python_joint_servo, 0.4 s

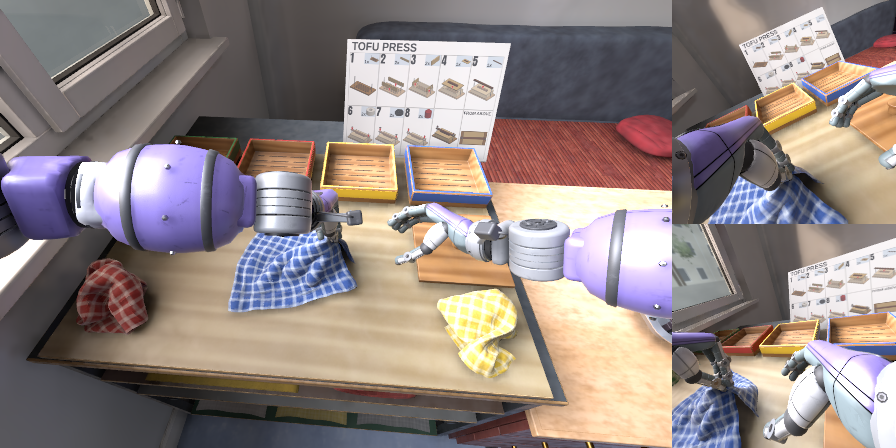R joints 102 61 -111 108 -1 -8 136, 505 -118 96, 0 74 -67, 100 0 0, 70, tips 15 4 124, 21 89 126, 4 89 126, -13 89 122. L joints 106 32 -102 110 35 -63 95, 514 4 100, -1 -20 -98, -100 6 0, 0, tips 15 -42 124, 22 -49 125, 5 -51 126, -12 -47 122. Torso joints 405. Base. Head 0 50. Camera 172 0 540, 64 0 -77, 0 -100 0
right.servo_j([1.784, 1.073, -1.934, 1.887, -0.012, -0.142, 2.381])
right.gripper.move(0.070)
right.move_thumb(0.015, 0.004, 0.124)
right.move_index(0.021, 0.089, 0.126)
right.move_middle(0.004, 0.089, 0.126)
right.move_ring(-0.013, 0.089, 0.122)
left.servo_j([1.856, 0.560, -1.781, 1.923, 0.617, -1.092, 1.662])
left.gripper.move(0.000)
left.move_thumb(0.015, -0.042, 0.124)
left.move_index(0.022, -0.049, 0.125)
left.move_middle(0.005, -0.051, 0.126)
left.move_ring(-0.012, -0.047, 0.122)
torso.move(0.405)
base.move(0.000, 0.000, 0.000)
head.move(0.002, 0.872)

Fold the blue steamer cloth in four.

right.servo_j([1.777, 1.071, -1.929, 1.884, -0.014, -0.140, 2.382])
right.move_middle(0.004, 0.090, 0.126)
right.move_ring(-0.013, 0.090, 0.122)
left.servo_j([1.874, 0.625, -1.753, 1.968, 0.651, -1.025, 1.670])
left.move_thumb(0.021, -0.081, 0.100)
left.move_index(0.018, -0.026, 0.112)
left.move_middle(0.005, -0.035, 0.118)
head.move(0.001, 0.872)
